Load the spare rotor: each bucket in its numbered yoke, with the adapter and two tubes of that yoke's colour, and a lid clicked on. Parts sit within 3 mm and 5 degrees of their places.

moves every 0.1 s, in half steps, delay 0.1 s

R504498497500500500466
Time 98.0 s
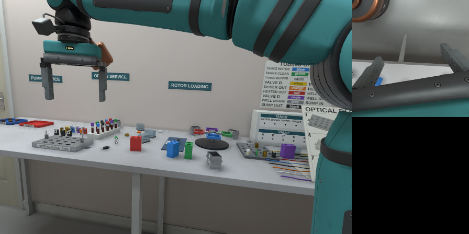C510 R435510354500600500401500486110

R520498497
R544496497
R585496497
R621496497
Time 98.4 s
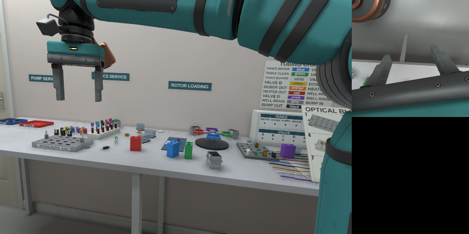C510 R437510354500600500401500486076

R649496497
R668496498
R674498497
R676498496
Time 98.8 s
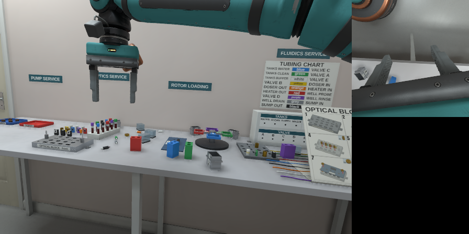C510 R462510354500600500401500486076

R678498496
R678498496
R678498496
R678498496
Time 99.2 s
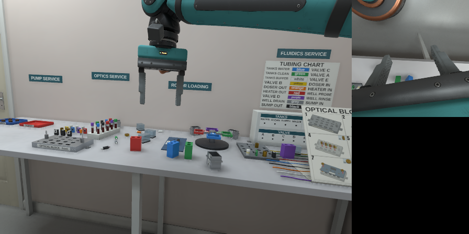C510 R490510354499600499401499486076

R672496497
R661498497
R651498496
R639498496
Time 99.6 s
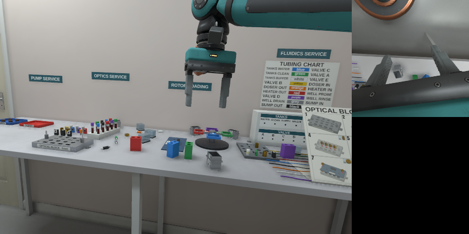C510 R517510353499600499401499486076

R631498497
R623498497
R615498498
R611498499
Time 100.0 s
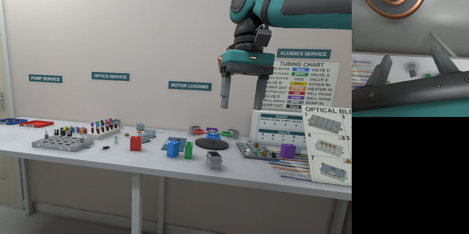C510 R538510353499600500401499486076

R607498499
R607498499
R605498500
R606498501
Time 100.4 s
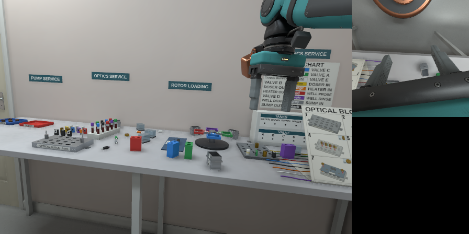C510 R554510353499600500401499486076

R606498501
R608498501
R609498501
R603498500
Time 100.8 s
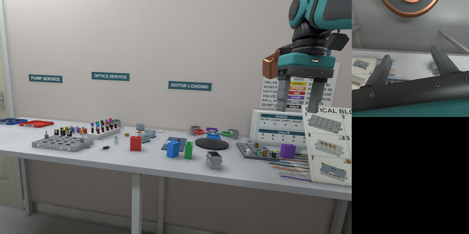C510 R570510353499600500401499486076

R593498499
R569498499
hold
hold
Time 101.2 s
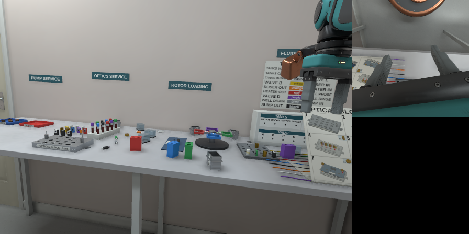C510 R586510352499600500401499486076

R506498501
hold
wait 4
R502496500
hold
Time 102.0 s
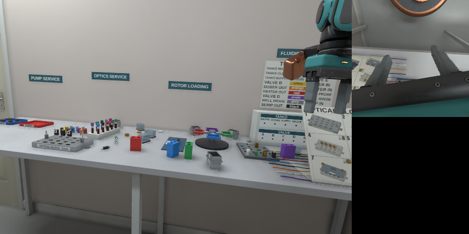C510 R587510353500600500401500486076

hold
hold
hold
B501503500
B505508500
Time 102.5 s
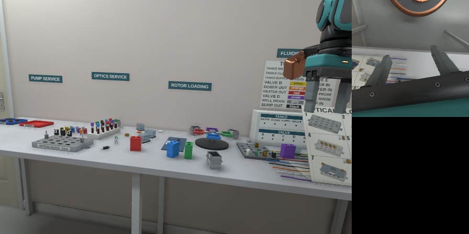C510 R588509353500600500401500486076

B510517500
B514525500
B518533500
B522540500
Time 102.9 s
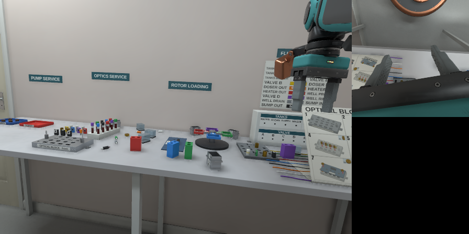C510 R580509356500600500401500486076

B526546500
B529551501
B531556501
B533560500
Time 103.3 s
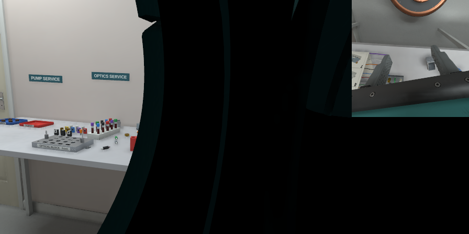C510 R562509363500600500401500486076

B535563500
B536564500
B536565501
B536564501
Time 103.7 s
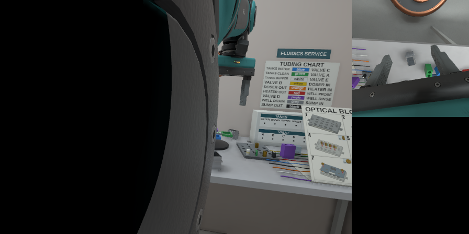C510 R531509375500600500401500486076

B535563501
B534560500
B532557500
B529552500
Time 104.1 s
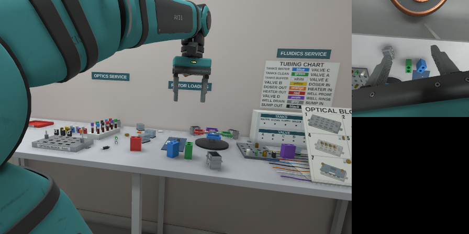C510 R503509385500600500401500486076

B526546500
B522539500
B518532500
B514525500
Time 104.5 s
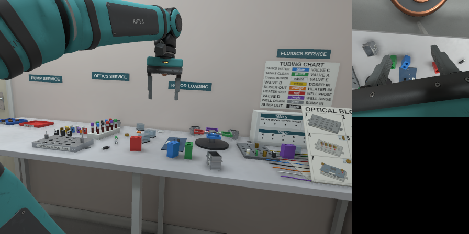C510 R484509393500600500401500486076

B510518500
B505509500
hold
hold
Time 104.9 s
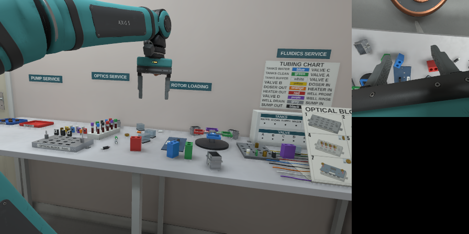C510 R477509396500600500401500486076

hold
hold
R519510505500508500500
R540524510500518500500
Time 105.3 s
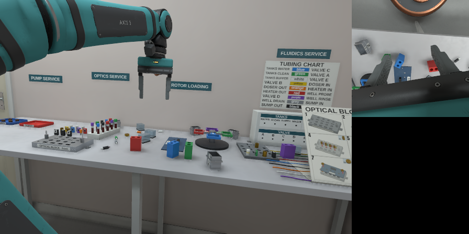C510 R478509395500600500401500486076

R570544521500536500500
R593558526500552500500
R610568531500572500500
R619574534500584500500
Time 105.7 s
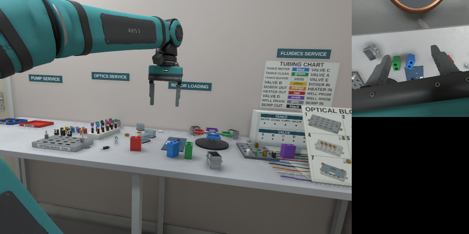C510 R488516399500600500400500506076

R619574534500594498500
R619574534500596498500
R616572532500598498500
R614572532500598498500
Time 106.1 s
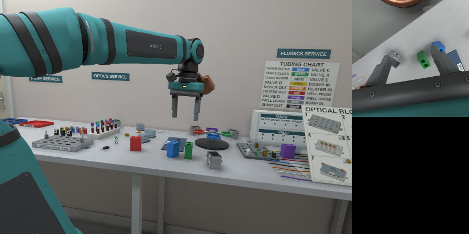C510 R507528405499600500416499555076

R617574534500598498500
R619576534500594498500
R614580532500586498500
R604580528500574498500
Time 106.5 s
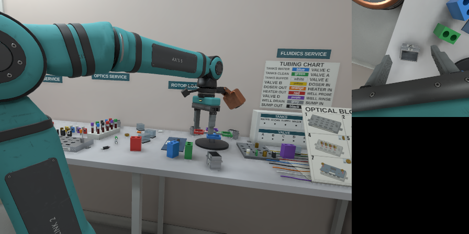C510 R526540410499600500457499590076

R578574520500556498500
R551562512500538498500
R525540506500520498500
R508520501
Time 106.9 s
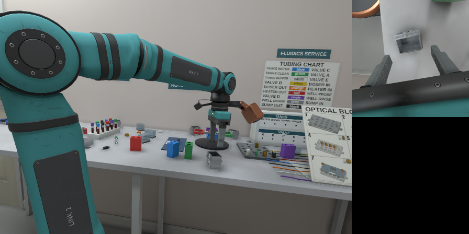C510 R538551414499600500485500599076

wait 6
R497496496
hold
hold
R493508495
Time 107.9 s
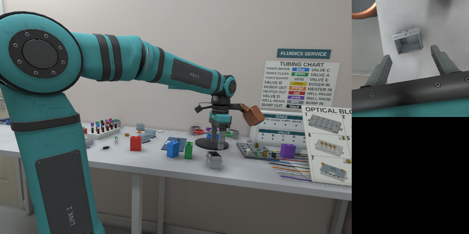C510 R539554414500600500489500599076

R489518494500498500500
R487528492
R489530492
R493536493500498500500
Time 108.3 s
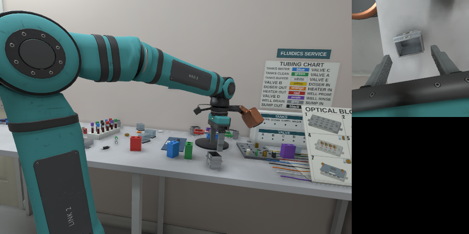C510 R538556414500600500488500599076

R495540495
R497540496
R500532498
R500520498
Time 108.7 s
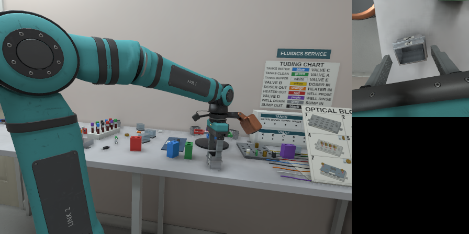C510 R537562413500600500487500599076

hold
hold
hold
R498498498502500500476
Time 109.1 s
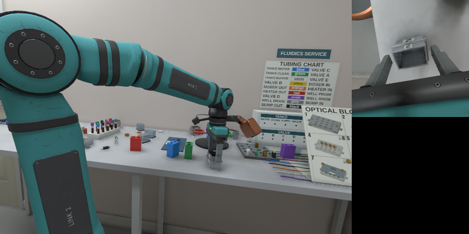C510 R537566413500600500487500599076

hold
hold
hold
R500492498
R500470498
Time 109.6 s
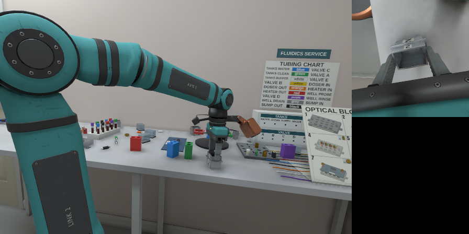C510 R537566413500600500487500599057

R500442500
R504406510500502500500
R512382526500506500500
R530384564500510500500
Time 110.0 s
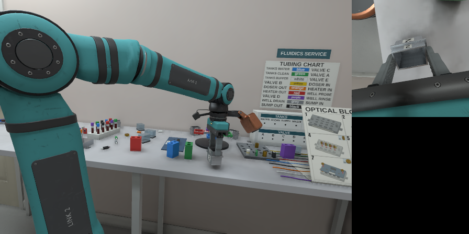C510 R538559413500600500487500599057

R546404598500514500500
R561438630498516500500
R570466647500518500500
R573484656500518500500
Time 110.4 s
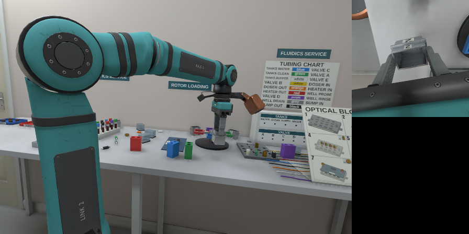C510 R544542426500600500494500600057

R574492658500520500500
R572492659500520500500
R571494657502518500500
R571498653502516500500
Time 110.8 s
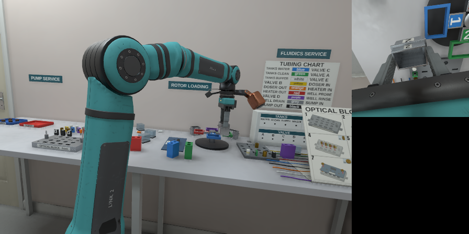C510 R555541449500600499504501600057

R567506641502514500500
R552520611
R534530576502508500500
R518524540
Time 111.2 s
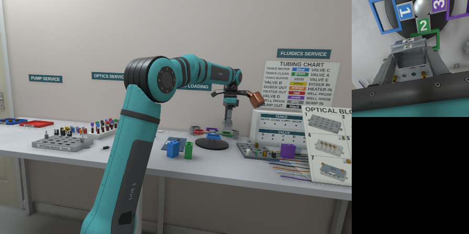C510 R567542476500600499513501599057

R506514515
hold
hold
hold
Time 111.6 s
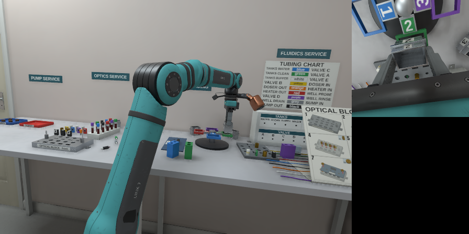C510 R570545481500600500515500599057

hold
R498498500
R499500504
R497502507
R497504507
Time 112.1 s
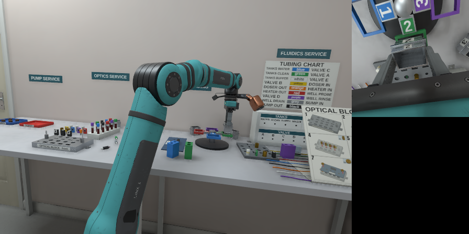C510 R570546482500600500515500599057

R498510502
R498520500
R500532498
R498542498
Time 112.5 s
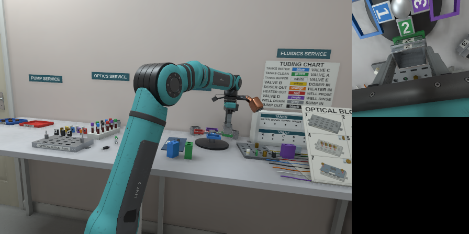C510 R570548483500600500515500599057

R498540498
R498532498
R498518498
hold
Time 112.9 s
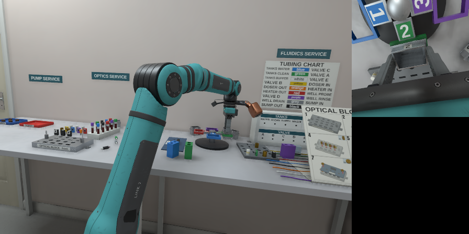C510 R570555483500600500515500599057

hold
hold
R497498496500500500518
hold
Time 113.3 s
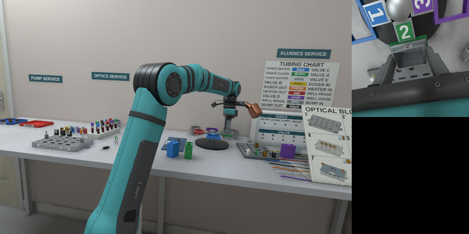C510 R570556483500600500515500599058

hold
R500498498
R500494498
R500474498
R500450502500496498500
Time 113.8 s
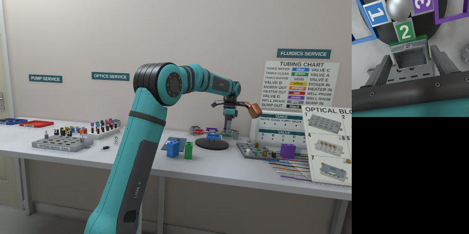C510 R570556483500600500515500599075

R511436519500486488500
R522438539499474478500
R542462570500456464500
R553486593502442451500
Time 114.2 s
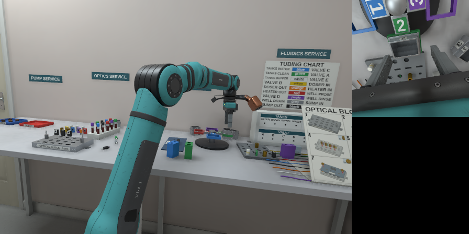C510 R572547486507600500507500600075

R562504610509430442500
R563514618514426437500
R562522620521426440500
R557528615523430444500
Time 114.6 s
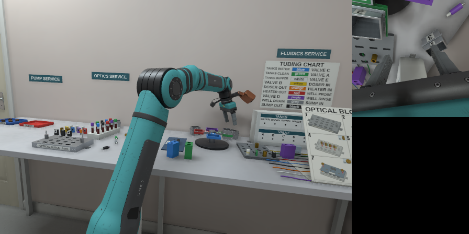C510 R582548504535593512469500595075

R545538592522444458500
R530540564519460469500
R516530534514478484500
R504516514
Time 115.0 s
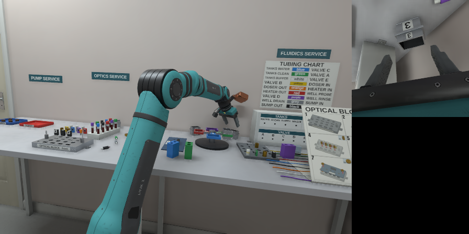C510 R589554519548581534442501581075

R500502502504496497500
hold
hold
hold
R500506498500494500500
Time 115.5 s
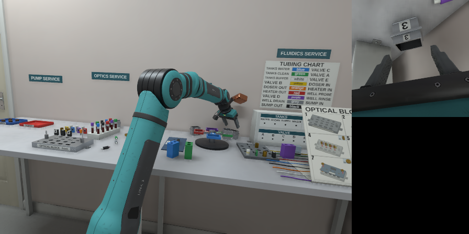C510 R590556520549579537439500579075

R501518496500488500500
R501532496
R499540496
R498538498
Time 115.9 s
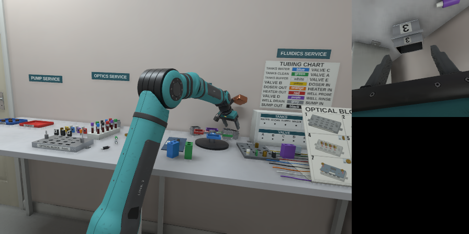C510 R590557520547579539436500577075

R498532498
R498518498
hold
hold
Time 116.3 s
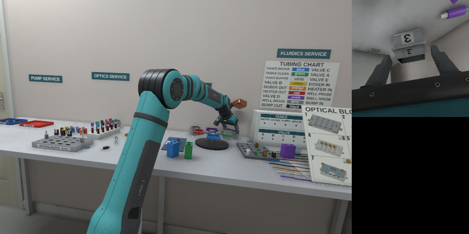C510 R590564520547579540435500576075

hold
R500496498500500500477
hold
hold
